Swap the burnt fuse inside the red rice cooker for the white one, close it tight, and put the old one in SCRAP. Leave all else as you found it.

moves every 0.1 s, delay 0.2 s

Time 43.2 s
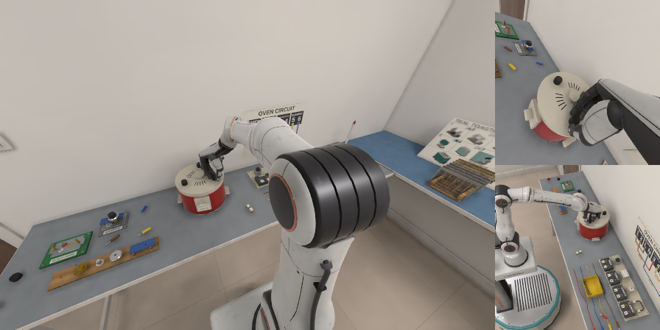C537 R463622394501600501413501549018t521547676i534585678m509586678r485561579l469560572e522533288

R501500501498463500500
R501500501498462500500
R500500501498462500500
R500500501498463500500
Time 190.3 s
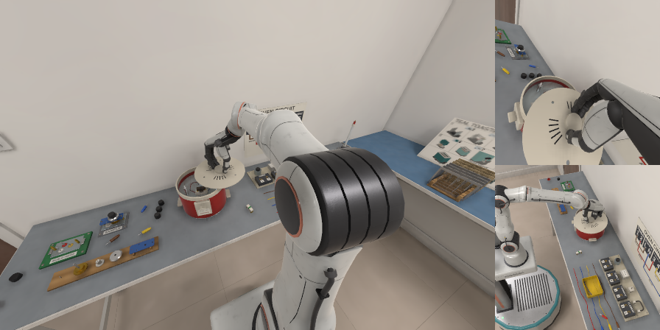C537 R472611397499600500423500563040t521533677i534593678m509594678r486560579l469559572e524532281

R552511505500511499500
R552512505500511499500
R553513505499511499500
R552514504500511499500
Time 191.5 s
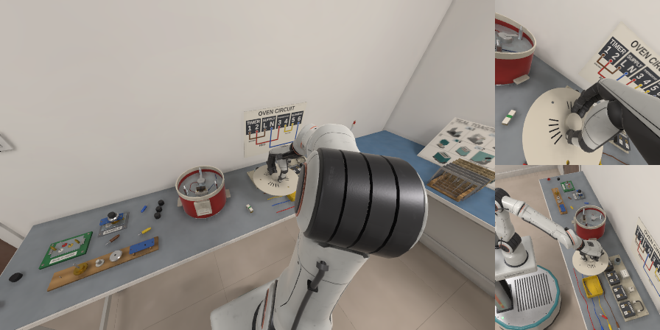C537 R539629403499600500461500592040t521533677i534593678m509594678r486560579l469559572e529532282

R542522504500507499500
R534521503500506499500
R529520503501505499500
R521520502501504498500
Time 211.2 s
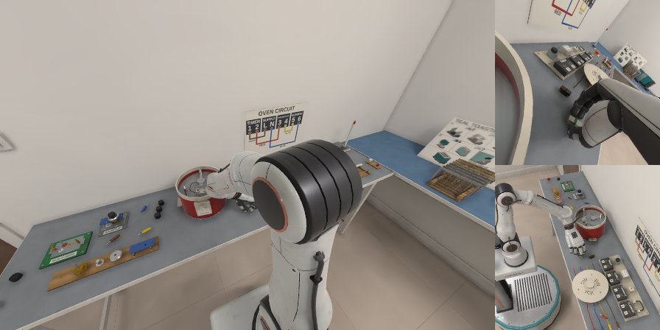C537 R503660380504600503581495558027t521542676i534591678m509590678r486557594l469556584e518533286

Rt500504500i500495500
Rt500504500i500494500m500494500
Rt500504500i500494500m500494500
Rt500504500i500494500m500494500
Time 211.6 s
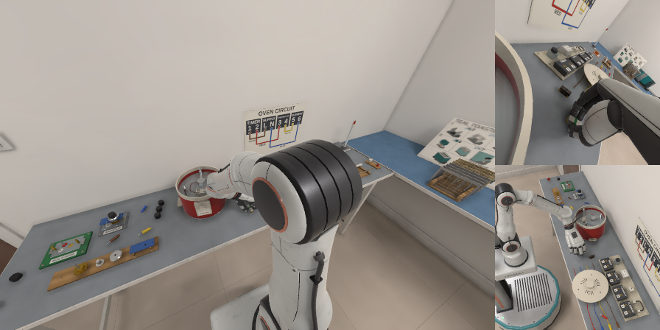C537 R503660380504600503581495558017t521547676i534585678m509584678r486557594l469556584e518533286

Rt500504500i500494500m500494500
Rt500506498i499497499m499497498
Rt502518494i497492496m499492495r500501497l501500497
Rt503530488i496487494m499487492r500500496l501501496
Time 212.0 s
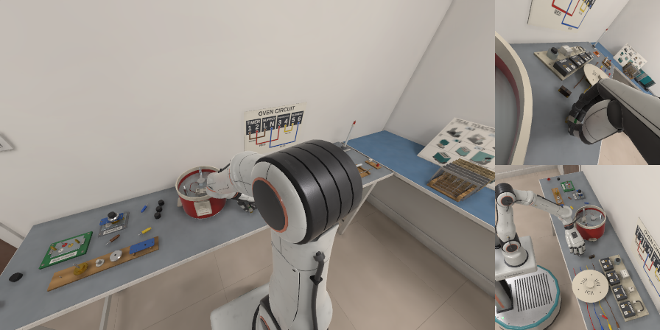C537 R503660380504600503581495558011t521548677i535580679m509579679r486557594l469556584e518533286

Rt504533487i497484493m499485492r500500496
Rm499484493r500500496l501501496
Rt503531488r500500496
Rm498484492r500501496l501501497
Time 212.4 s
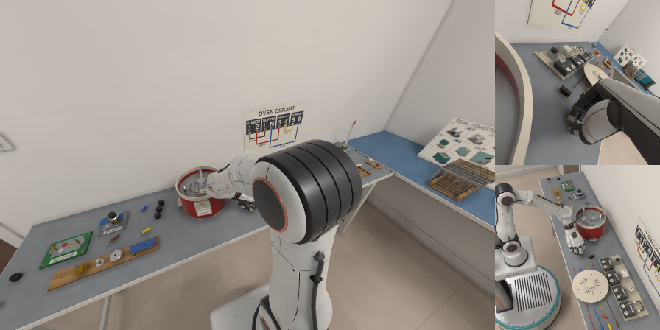C537 R503660380504600503581495558008t522550676i534580678m509579678r486557589l470557580e518533286

Rr500501496l500501497
hold
Rr499501496l500501497
hold
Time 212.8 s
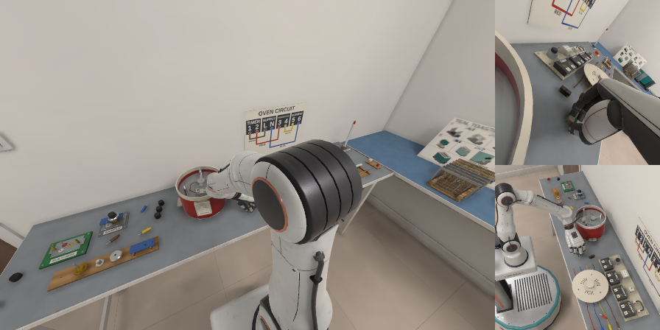C537 R503660380504600503581495558008t521550676i534579678m509579678r486558584l470558576e518533286

Rr499501497l500501497
R501499499
R501495499r500502498
R500489499
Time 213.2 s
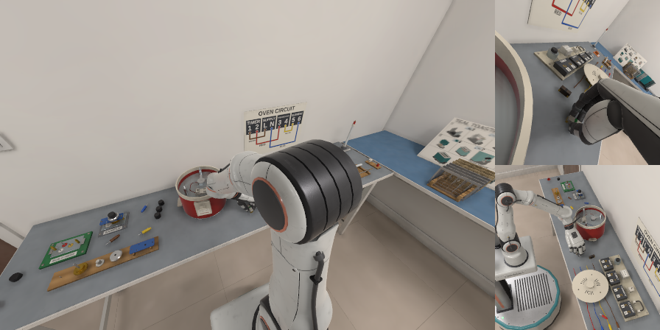C537 R503660380504600503581495558008t521550676i534579678m509579678r486559581l469559573e518533286

R500482500501499501500
R500477500502497502500
R498471500502495504500
R494466500502492505500
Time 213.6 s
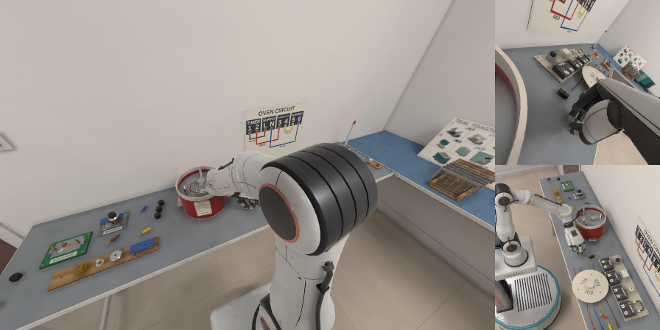C537 R503655380503600504581495559008t521550676i534579678m509579678r486560579l469559572e519532283

R489461501503487505500
R483460501503483505500
R475459503502479504500
R470462504501477503500
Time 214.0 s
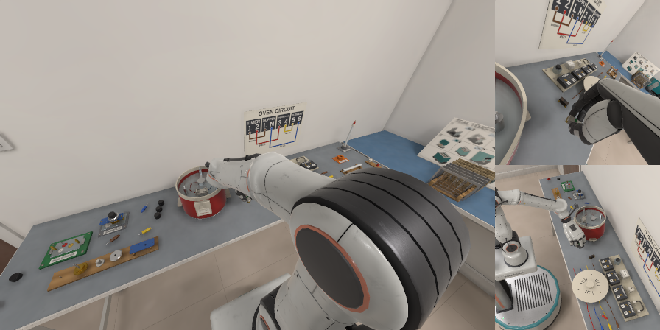C537 R499640380496600508571497571008t521550676i534579678m509579678r486560579l469559572e527531270

R466466504501475501500
R465471504502474500500
R463476505502474499500
R460479505502474498500
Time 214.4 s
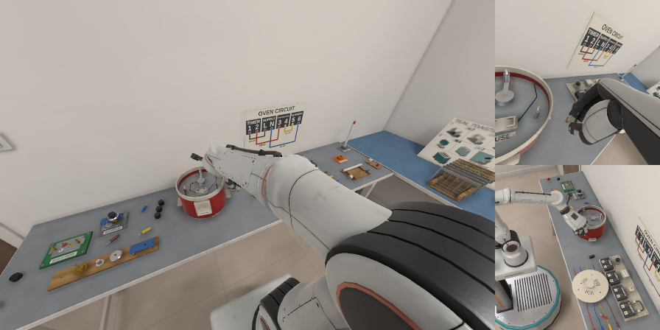C537 R484623382491599508537496593008t521550676i534579678m509579678r486560579l469559572e533532260

R457484505503475497500
R456489506503476497500
R456497506501478497500
R462506505500483497500
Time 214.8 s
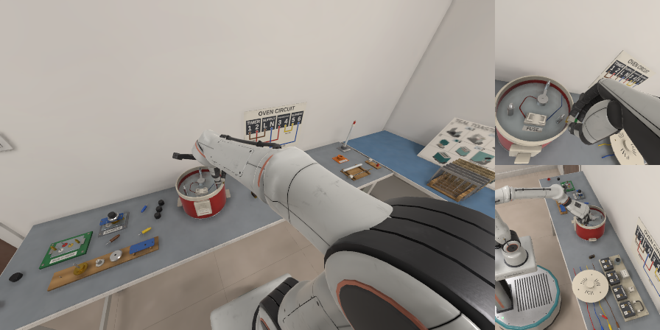C537 R468615384493599509505492600008t521550676i534579678m509579678r486560579l469559572e533532261

R473514503499488497500
R484519502498491498500
R493516501498495499500
R499511500
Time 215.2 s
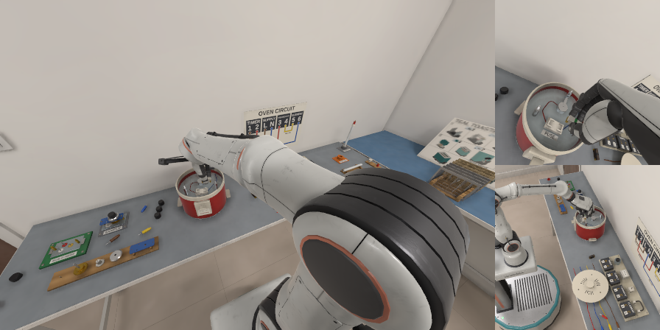C537 R453619386499600506479493598008t521550676i534579678m509579678r486560579l469559572e527531271

R501505499
hold
hold
R498501499498500499500
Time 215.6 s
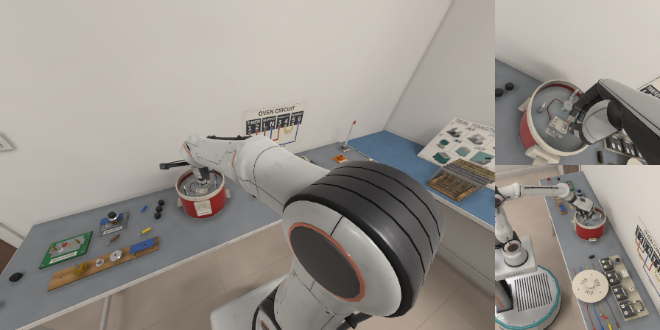C537 R453622386499600506478494597008t521550676i534579678m509579678r486560579l469559572e526531272

R495502498495499497500
R491503498493497496500
R489504498491497495500
R491505497492497495500
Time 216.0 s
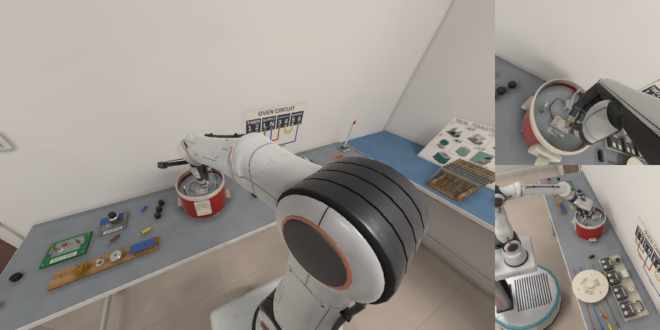C537 R451623385503600499476501597008t521550676i534579678m509579678r486560579l469559572e523531276

R493507497494498497500
R497506498497499499500
R499505499
R500503500
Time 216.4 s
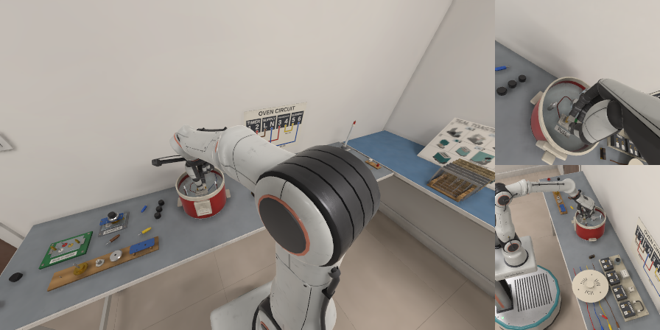C537 R448626383508599491474511596008t521550676i534579678m509579678r486560579l469559572e519532280

R501503500500500500500
hold
hold
hold
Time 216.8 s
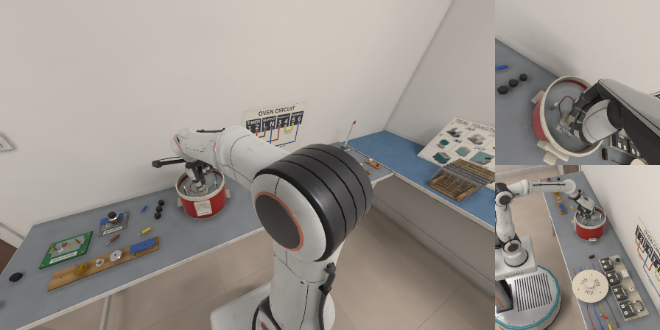C537 R448628383508599490473512596008t521550676i534579678m509579678r486560579l469559572e518532282

hold
R500500499
R499500499
R498500499
R499500499500500501500
R501501500499500504500
R502501500498500506500
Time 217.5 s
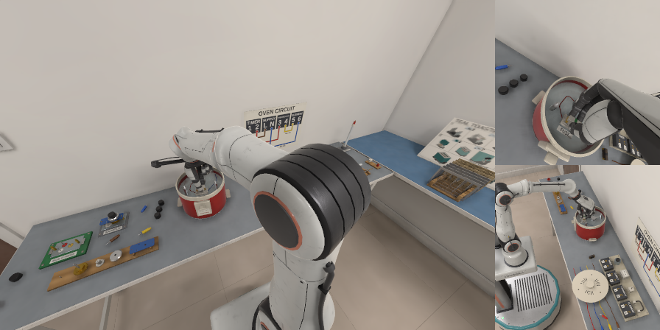C537 R447628383508599490473512596008t521550676i534579678m509579678r486560579l469559572e518532282

R502501501499500505500
R501501502
R500501502
R500501502
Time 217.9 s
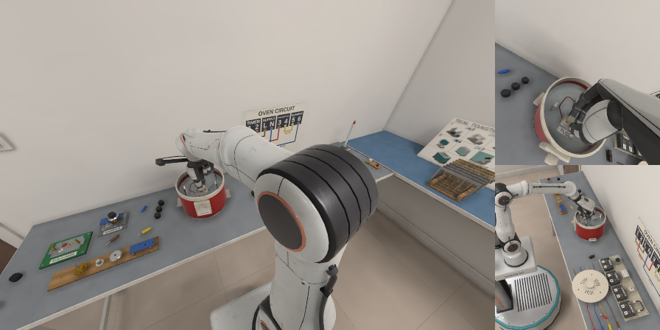C537 R447628384502599489472511595008t521550676i534579677m509579678r486560579l469559572e519532281

R500501502501500500500
R500502501503500501500
R501504500505500502500
R502505499506500503500
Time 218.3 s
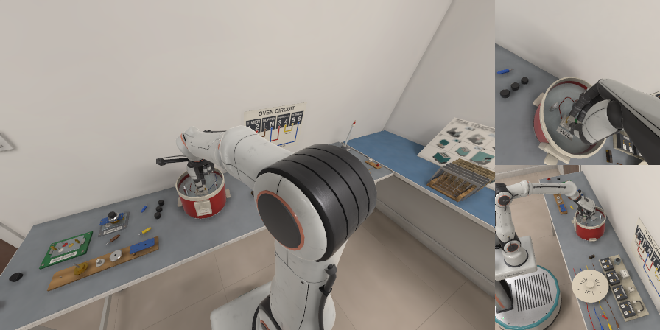C537 R447628384502599490473510596008t521550676i534579677m509578678r486560579l469559572e519532281

R502506498506500503500
R501507497506500502500
R501508498504500501500
hold
